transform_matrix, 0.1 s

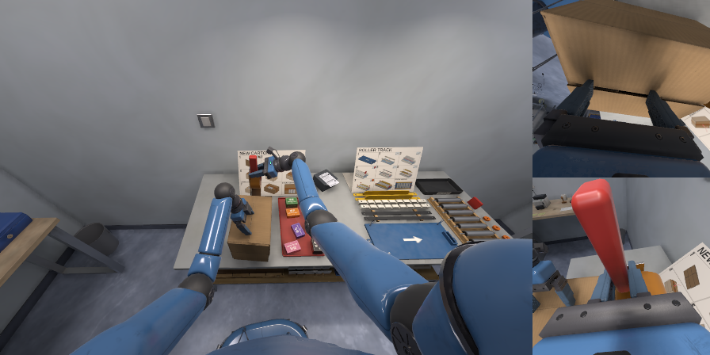R 725 -52 334, 25 87 -43, 97 -22 11, 26. L 531 -7 209, -8 -34 -94, 97 -22 0, 94. Base. Camera 103 -13 932, 69 -12 -72, -17 -99 0
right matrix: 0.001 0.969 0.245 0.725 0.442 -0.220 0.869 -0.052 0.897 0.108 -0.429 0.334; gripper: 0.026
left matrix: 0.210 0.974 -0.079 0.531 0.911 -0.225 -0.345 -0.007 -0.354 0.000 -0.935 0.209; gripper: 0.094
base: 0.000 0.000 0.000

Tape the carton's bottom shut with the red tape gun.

right matrix: 0.016 0.971 0.238 0.723 0.431 -0.222 0.875 -0.051 0.902 0.089 -0.422 0.332; gripper: 0.000
left matrix: 0.204 0.976 -0.077 0.534 0.914 -0.218 -0.342 -0.007 -0.350 -0.001 -0.937 0.193
base: 0.000 0.000 0.001
